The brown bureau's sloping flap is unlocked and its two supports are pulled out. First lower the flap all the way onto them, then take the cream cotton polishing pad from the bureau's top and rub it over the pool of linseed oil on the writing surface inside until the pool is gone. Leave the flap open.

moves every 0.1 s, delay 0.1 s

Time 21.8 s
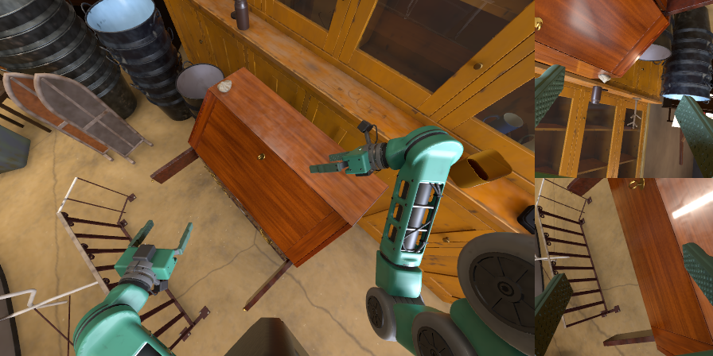C568 R541629314437573524571543555104e573628216 L426638269500558581400492505104e495620155 E458569

hold
B500501497
B499505490
B497511480
B495518469
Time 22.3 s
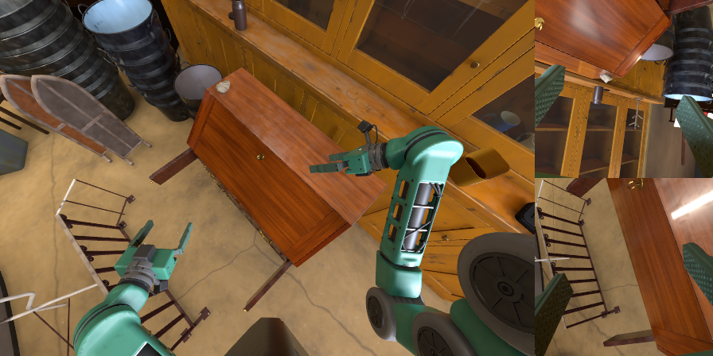C568 R541629314437573524571543555104e573628216 L426638269500558581400492505104e495620155 E458569

B494524459
B494529450
B493533442
B492537434
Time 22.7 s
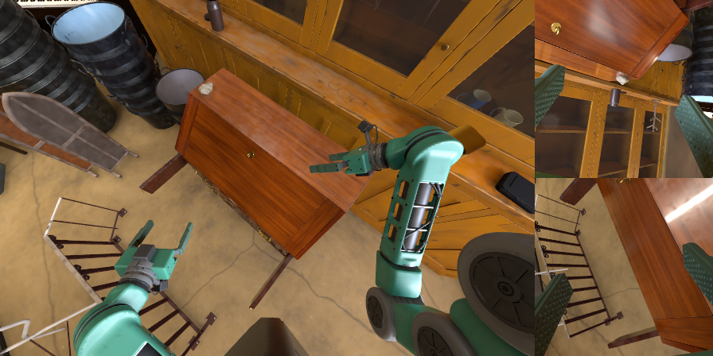C568 R541629314436573524571543555104e573628216 L426638269500558581400492505104e495620155 E458569

B491541427
B491544423
B491546419
B491548415
